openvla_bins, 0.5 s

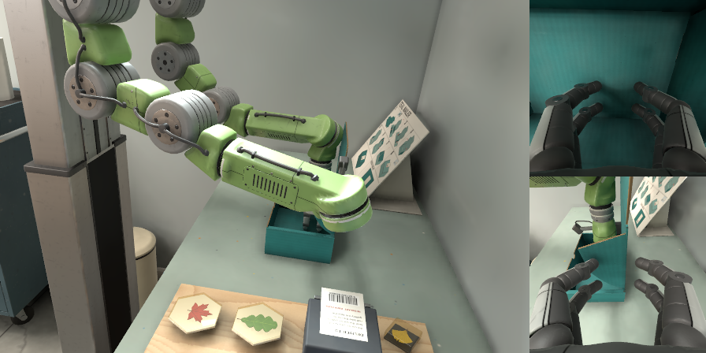R 151 61 856, 11 8 99, 98 13 -12, 51, tips 18 -34 146, 18 33 146, -18 33 146, -18 -32 146. L 135 123 1077, -7 93 37, 16 -35 92, 45, tips 19 30 147, 18 -31 147, -18 -31 147, -18 30 147. Base. Camera 1381, 7 -91 -41

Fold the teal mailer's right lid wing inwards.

132 123 140 128 128 128 62 128 138 128 128 119 128 128 118 128 128 137 128 128 128 128 128 128 128 99 128 128 128 128 128 128 128 128 128 128 128 128 128 128 128
